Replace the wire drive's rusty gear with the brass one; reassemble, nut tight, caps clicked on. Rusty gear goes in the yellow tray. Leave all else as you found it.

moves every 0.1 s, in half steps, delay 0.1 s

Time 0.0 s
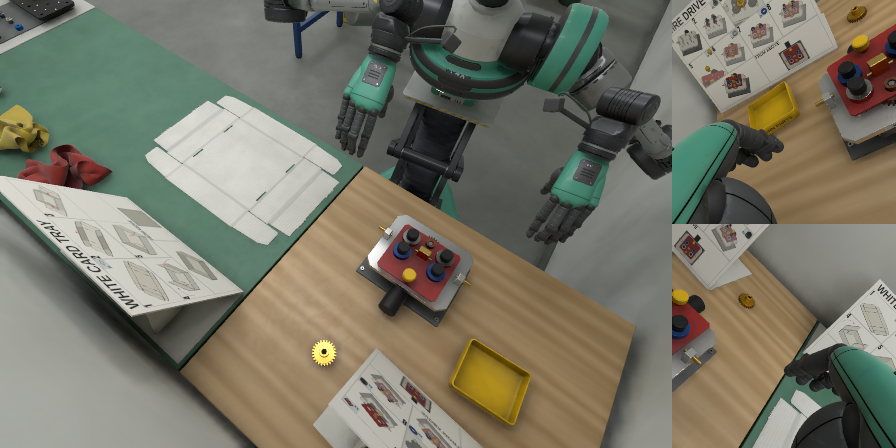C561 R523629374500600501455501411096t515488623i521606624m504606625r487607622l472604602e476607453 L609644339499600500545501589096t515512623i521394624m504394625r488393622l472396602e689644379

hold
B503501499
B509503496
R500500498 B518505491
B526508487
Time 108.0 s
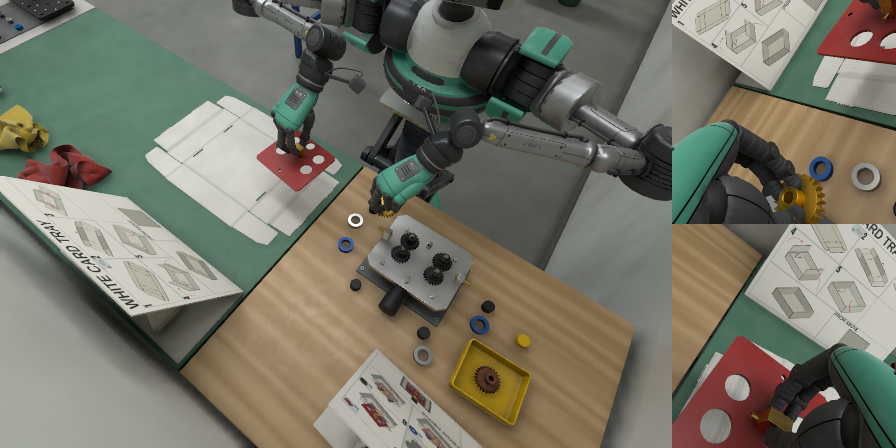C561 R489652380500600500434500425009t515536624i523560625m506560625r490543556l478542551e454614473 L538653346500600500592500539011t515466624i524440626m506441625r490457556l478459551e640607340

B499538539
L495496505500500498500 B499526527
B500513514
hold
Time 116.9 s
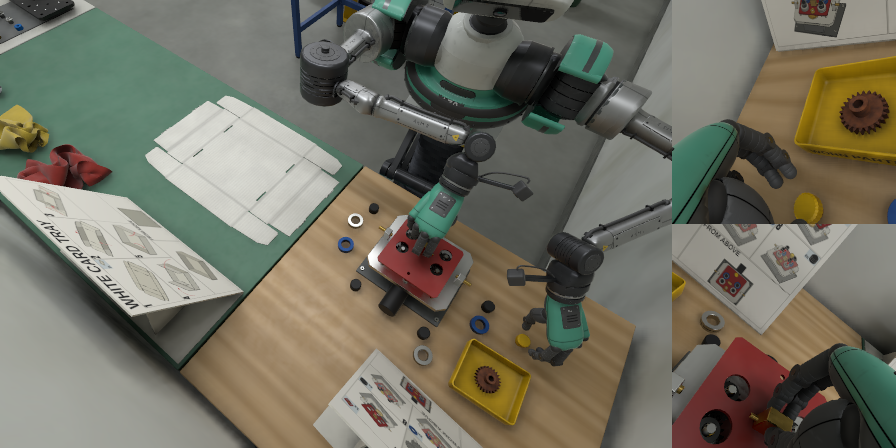C561 R555661327498600495440495420009t515536624i524560625m506560625r490543556l478542551e499613397 L607678283500600500483500599034t514478624i524428625m506428625r490460566l478461560e680619345

R504510501
R500510502
R500510502
R500510500
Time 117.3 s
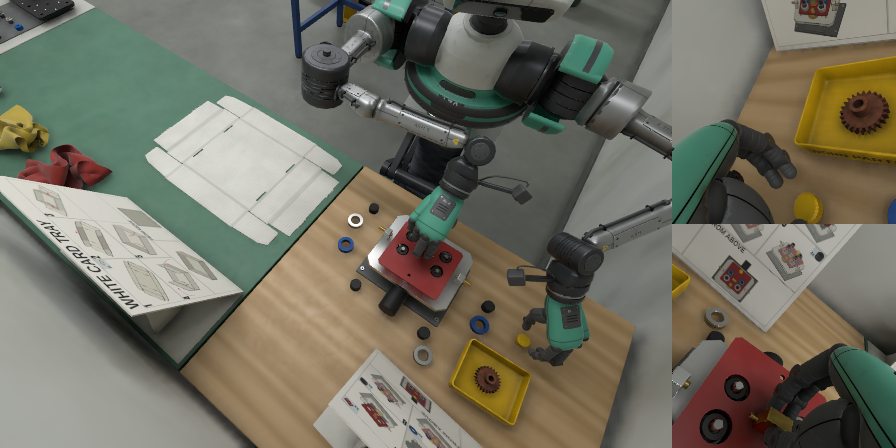C561 R555663327497600496441495419009t515536624i524560625m506560625r490543556l478542551e499614397 L607678283500600500483500599034t514478624i524428625m506428625r490460566l478461560e680619345

R500510500
R500510500
R500508502
R500508502
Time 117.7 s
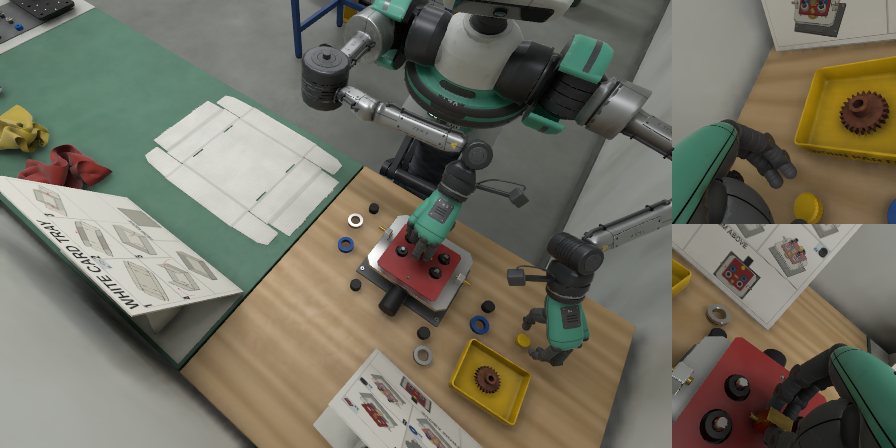C561 R555666327497600496441495419009t515536624i524560625m506560625r490543556l478542551e499615396 L607678283500600500483500599034t514478624i524428625m506428625r490460566l478461560e680619345

R500510500
R500508500
R500498500
Rm500491496
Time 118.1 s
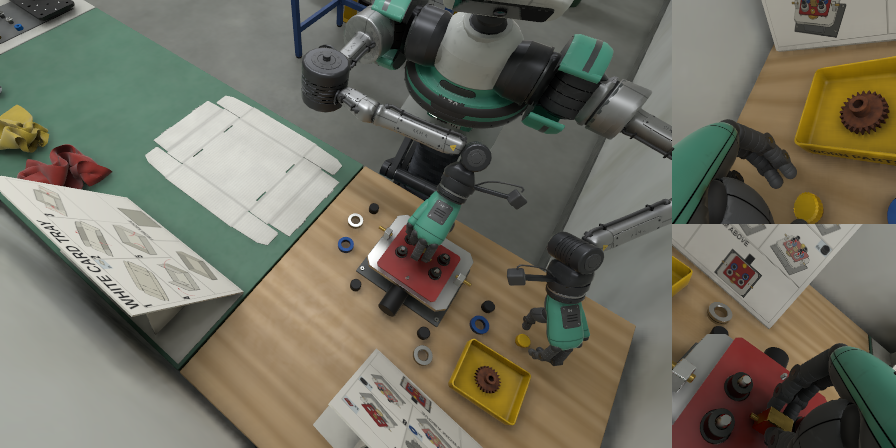C561 R555667327497600495441495419009t515536624i524560625m506560625r490543556l478542551e499616396 L607678284500600500483500599034t514478624i524428625m506428625r490460566l478461560e680618345

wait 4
Rt502518493
Rt501509497i499495498m499496498
R500498502t500499500i500501500m500501500
hold
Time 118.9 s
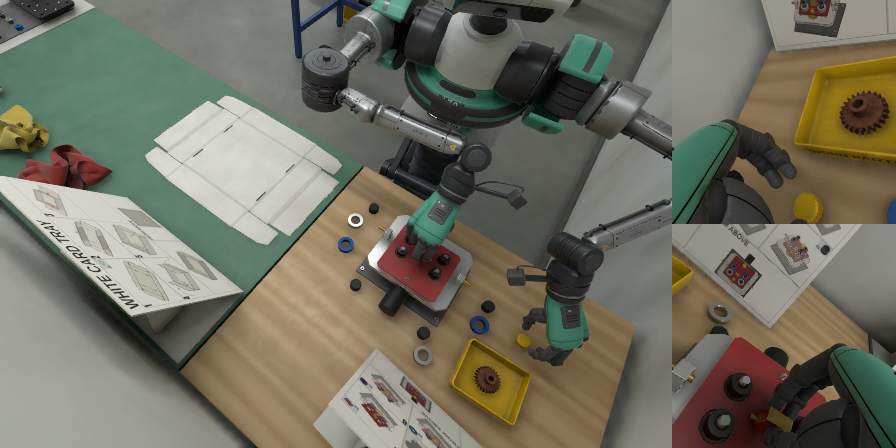C561 R555667327497600496441495419010t515536624i524560625m507560625r490543556l478542551e499616396 L607678283500600500483500599034t514478624i524428625m506428625r490460566l478461560e680619345

Rt500498500i500501500m500501500
R500498500t500498500i500502500m500502500
Rt500497500i500503500m500503500
Rt500494500i500504500m500505500r500500503l500499501
Rt500495500m500502500r500499504l501498505
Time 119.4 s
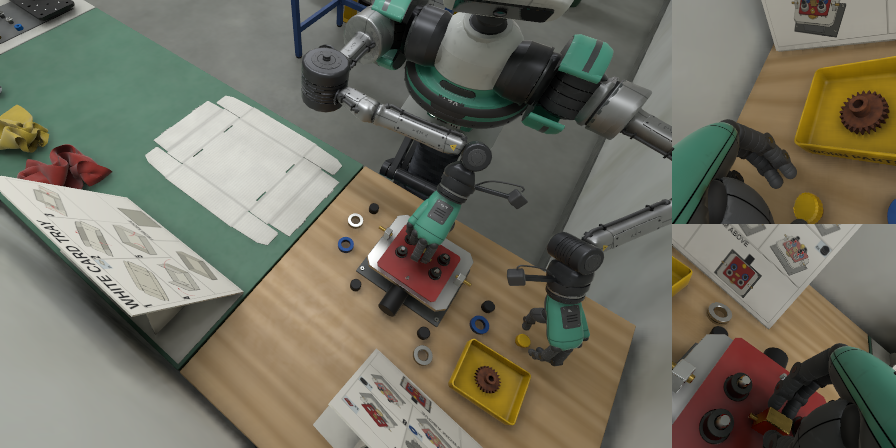C561 R555667327497600496441495419017t515532624i524564626m507564625r490543556l478542551e499616396 L607678283500600500483500599034t514478624i524428625m506428625r490460566l478461560e680619345

Ri500501500r500496505l500499504
Rr500498505l500499503
R500498502m499500500r500501504l501498503
Rr500501503l501498503
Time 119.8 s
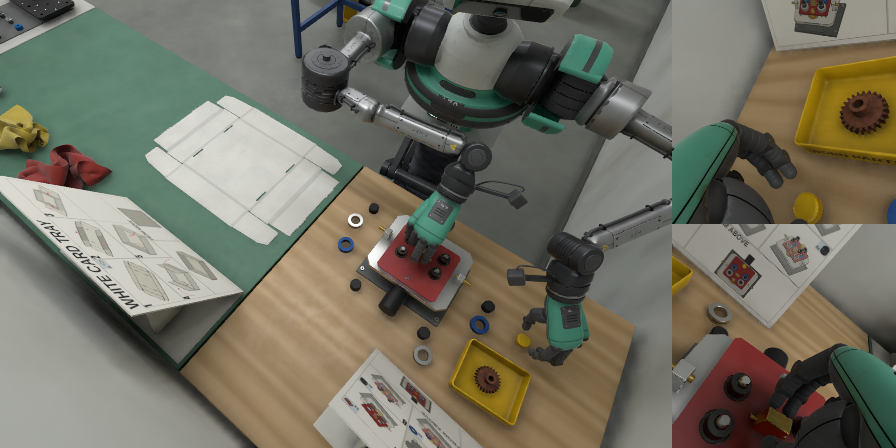C561 R555667327497600496441495419023t515528624i524566626m507566625r490540562l478540555e499616396 L607678283500600500483500599034t514478624i524428625m506428625r490460566l478461560e680619345

Rr500500502
R500500500l500500502
Rr500499501
L500508502
Rr500500501l500501501 L501526504
L501538504t501495500i500505500m500505500
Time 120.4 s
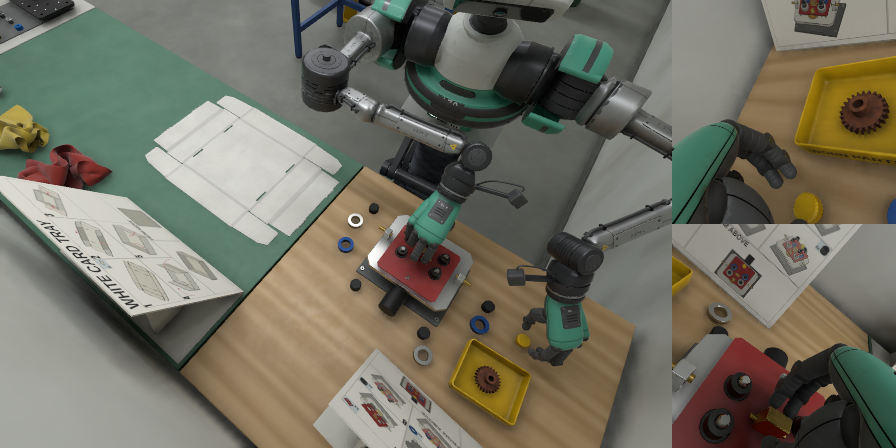C561 R555667327497600496441495419023t515528624i524566626m506566625r490540565l478538559e499616396 L607679283500600500483500599034t514478624i524428625m506428625r490460566l478461560e680619345

L502538502
Rl501500500 L500526502i500506500m500505500
L500512502t500496500i500506500m500505500
Li500506500m500505500
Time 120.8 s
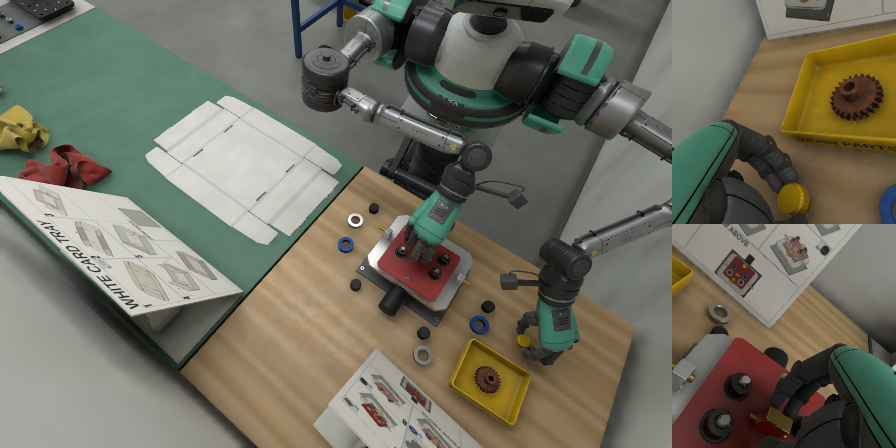C561 R555667327497600496441495419023t515528624i524566626m506566625r490540566l478539560e499616396 L608686284501600500483500599025t515473624i524433626m506433625r490460566l478461560e679620345

Lt500501500i500500499m500505500
Lt500497499i499502499m500501499
Lt501491498i499504499m500502499r500500498l501500498
Lt501490498r500500497
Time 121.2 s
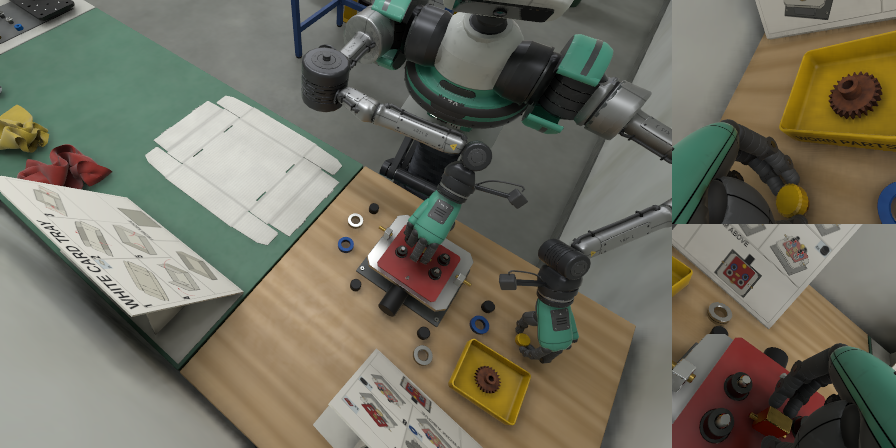C561 R555667327497600496441495419023t515528624i524566626m506566625r490540566l479539560e499616396 L607686284500600500483500599023t515474624i524436625m506437626r490460566l478461560e679620345

Lm500502499l501500497
Li499505498m500503498r500500497
R500496500 Lm500504498r500500497l501500497
R498480502
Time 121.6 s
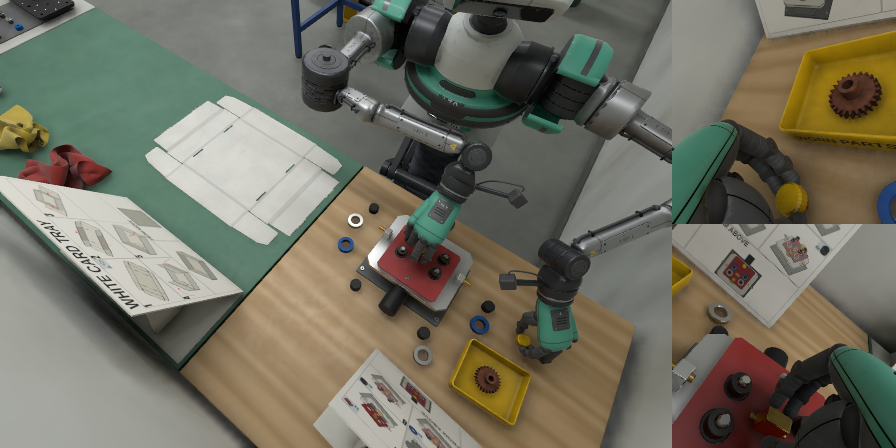C561 R555667327497600496441495419023t515528624i524566626m506566625r490540566l479539560e499616396 L607686284500600500483500599021t515472624i524436626m506436625r490460563l479461557e679620345

R495458505 L500496500t501491498r500500497l500500498
R481434514 L500478500i499505499l500500498
R462420524502500500500 L495458503500498500500r500499497l500500498
R442420537502498500500e450466543 L474436512500492500500t501490498i499506499l500499498
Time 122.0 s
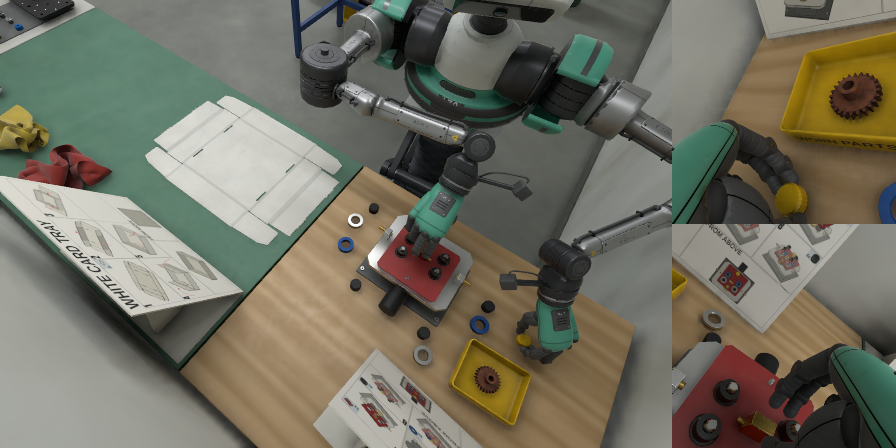C561 R554660328497600496441495419023t515528624i524566626m506566625r490540566l479539560e498613398 L608685284500600500483500599021t515472624i524436625m506436625r490460559l479461554e680620345

R430428544e440468556 L450426523500484500500
R422432547502496498500e440476562 L429420531500476500500r499499499l500499499
R420434548503496497500e442482565 L420424535500472498500t501489497i499507498m500505499l500499499
R421434550e447482568 L416430538500470498500r500499499e413454455
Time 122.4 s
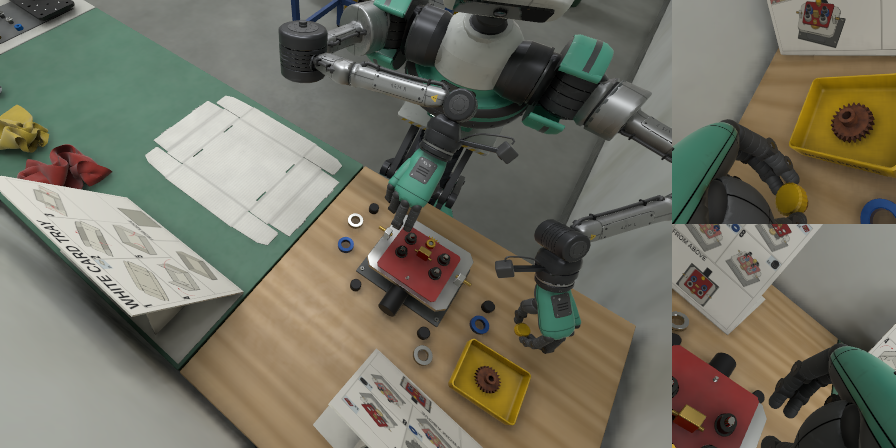C561 R541644336498600496442495419023t515528624i524566626m506566625r490540566l479539560e487607408 L599671288500600500474500597021t515472624i523436626m506436625r490459557l479460552e674616341

R423434549504498499500 L414434539500470500500r500499499l500499499e401454460
R424432549 L411446543502468500500e396460465
R424432549502498500500 L404460547502466500500e383466470
R423434549504496499500 L398480548502464500500
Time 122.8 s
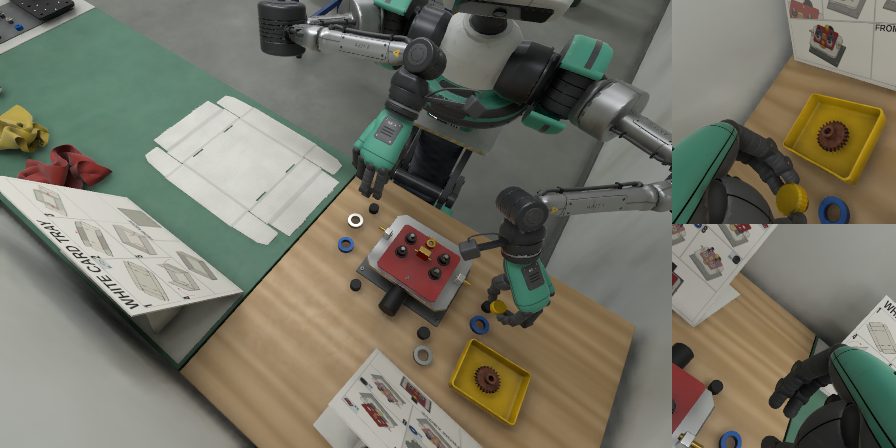C561 R525631345499600498444498418023t515528624i524566626m506566625r490540566l479539560e477604422 L582658296500600500454500589021t515472624i524436625m507436625r490458556l478458551e655607333

R422434547e482496539 L395490547500464500500e367442500
R422436547504498499500e478496562 L398498548500464500500e363428519
R424436549e481490565 L399496546498464500500e364430535
R424434549500496500500e485488563 L408508546500466500500e371462538
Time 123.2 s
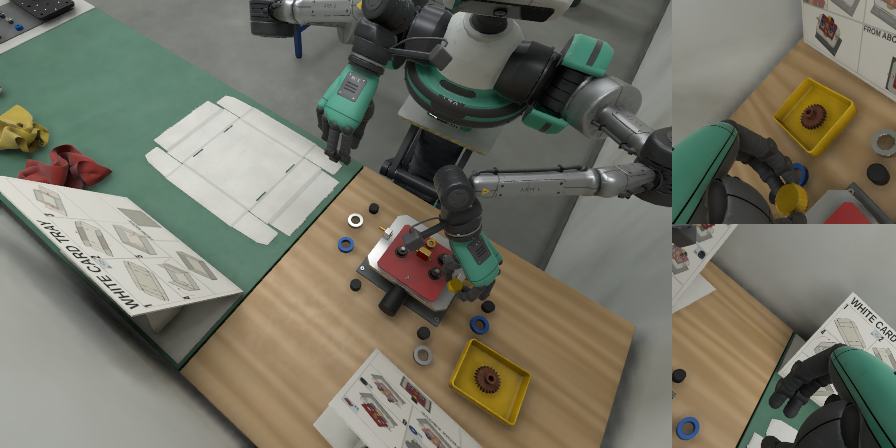C561 R510618355500600500445500416023t515528624i524566626m506566625r490540566l479539560e471603435 L562655305500600500433500574021t515472624i524436625m507436625r490458556l478458551e629597332

R432438545502496500500e490494549 L420518539500472500500e394488533
R444452534 L452536523500482500500
R462466522 L481542508
R484482510 L500528498
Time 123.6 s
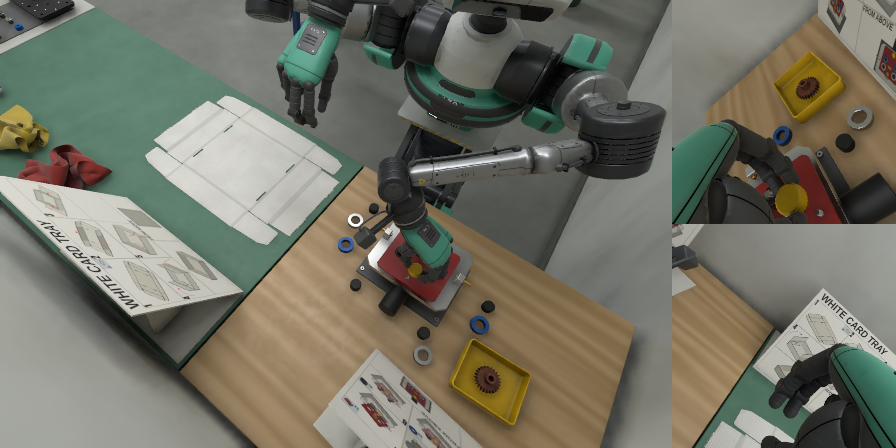C561 R495606364500600500447500415023t515528624i524566626m506566625r490540566l479539560e468601446 L546659314501600500420500560021t515472624i524436625m507436625r490458556l478458551e607594338

R497492503500500500500
hold
hold
hold
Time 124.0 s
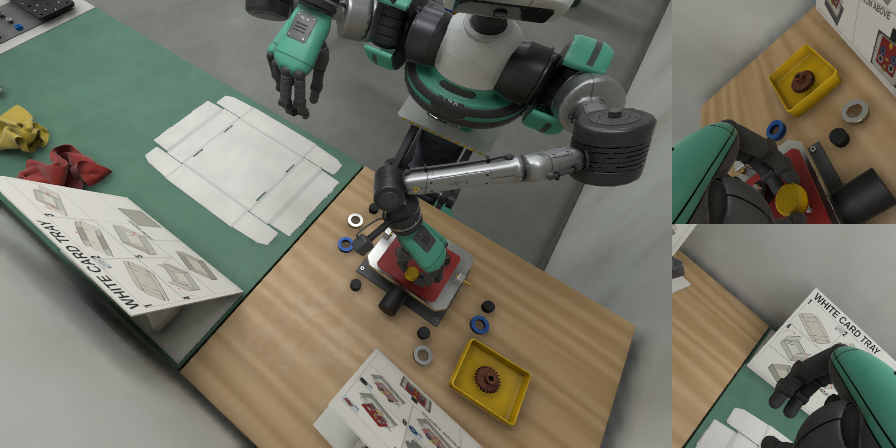C561 R493604365500600500447501415023t515528624i524566626m506566625r490540566l479539560e468601447 L546663313500600500420500559021t515472624i524436625m507436625r490458556l478458551e606595337

L498502502
L497504503
L497506505
L498508502
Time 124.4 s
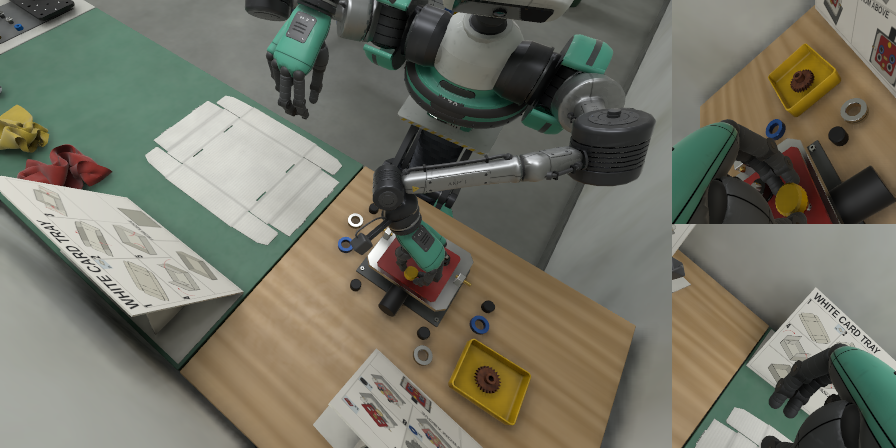C561 R493604365500600500447501415023t515528624i524566626m506566625r490540566l479539560e468601447 L545663313500600500420500560021t515472624i524436625m507436625r490458556l478458551e606596337

L500508502
L500508500
L500506500
hold
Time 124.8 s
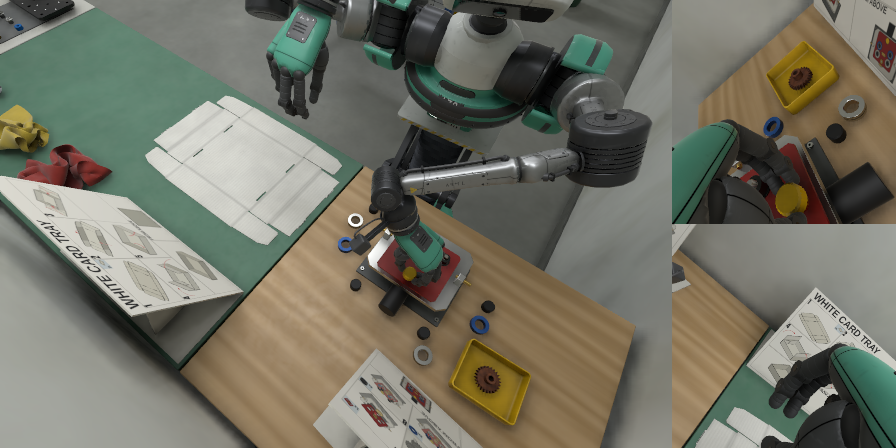C561 R493604365500600500447501415023t515528624i524566626m506566625r490540566l479539560e468601447 L545665314500600500420500560021t515472624i524436625m507436625r490458556l478458551e606596337

hold
L500500502500546500500t501487497i499508498m499506498r500499500
L500502500500594500500t502484495i499510497m499507497e563474489
L500502502500620502500
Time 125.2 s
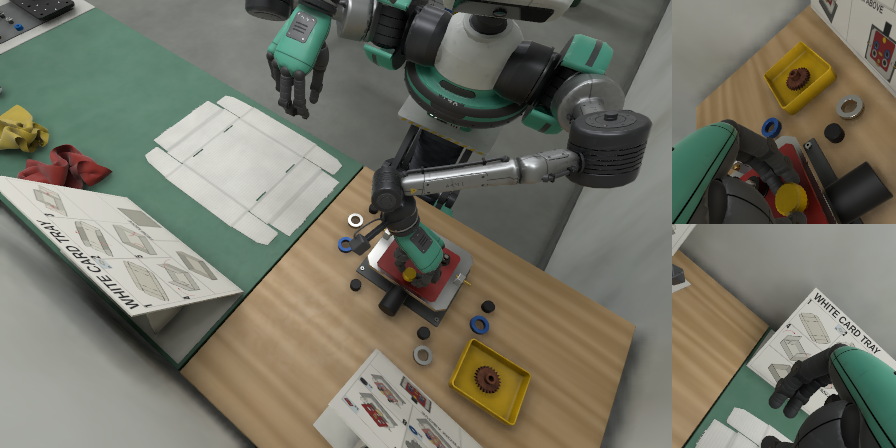C561 R493604365500600500447501415023t515528624i524566626m506566625r490540566l479539560e468601447 L545665314501600500426500567020t515472624i524436625m506436625r490458556l478458551e607596337

L500500502502620502500e598480487
L500502502502620500500
L498502502500620500500e608508489
L498502502500620502500
